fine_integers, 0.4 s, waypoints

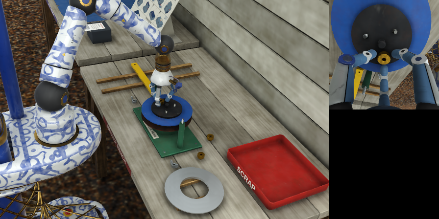R 489 32 134, 0 0 -100, -99 15 0, 37, tips 0 -27 146, 23 14 147, -23 13 146. Base. Camera -60 -1129 1063, 35 71 -61, 91 -40 6
48919,3220,13413,20466,-23809,10,3748,0,-2707,14640,2313,1356,14661,-2275,1329,14620,0,0,0

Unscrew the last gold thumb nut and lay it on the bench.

48888,3247,13387,20580,-23722,17,2861,0,-2207,14640,1913,1056,14661,-1975,1129,14620,-8,6,1
